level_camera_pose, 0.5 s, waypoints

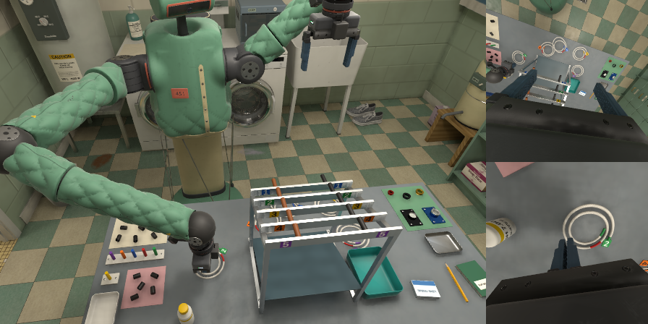R -118 843 445, 0 100 0, -1 0 100, 3. L 219 323 747, 0 100 0, 98 0 20, 110. Camera 1663, 0 67 74, 100 0 0
R470711361500600500499500600003 L555581437500600500598500520110

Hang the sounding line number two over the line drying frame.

R471722361500600500497500600007
